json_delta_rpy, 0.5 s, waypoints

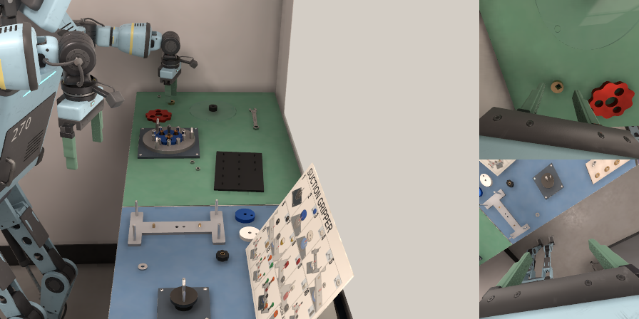R 436 -345 390, 0 0 -100, 0 -100 0, 110. L 263 707 34, -1 1 -100, 1 -100 -1, 54. Base. Camera 987 -1413 1047, -18 85 -50, 97 23 4

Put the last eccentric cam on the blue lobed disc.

{"right": {"position": {"x": 0.1, "y": 0.0, "z": 0.0}}, "left": {"position": {"x": -4.0, "y": 2.3, "z": -19.0}, "rotation": {"roll": -0.2, "pitch": -0.2, "yaw": 18.2}, "grip": 0.33}, "base": {"forward": 0.0, "left": -0.1, "turn_left": 0.0}}
